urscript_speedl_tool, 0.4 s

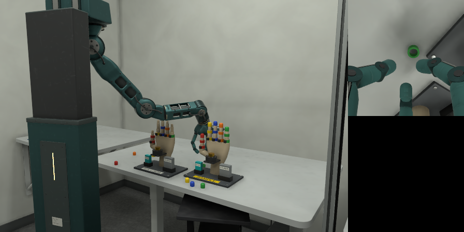R 147 379 1419, -5 100 4, -55 1 -84, 33, tips 0 -25 153, 22 12 153, -22 13 152. Base. Camera 459, 0 14 99, 100 0 0

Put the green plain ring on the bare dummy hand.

speedl(in_tool([0.019, -0.001, 0.058, -0.02, 0.10, 0.01]), a=5)
rq_move(189)
set_thumb([0.000, -0.009, 0.000])
set_index([0.006, 0.003, 0.001])
set_middle([-0.004, 0.003, 0.001])
set_base([0.000, 0.000, 0.000])
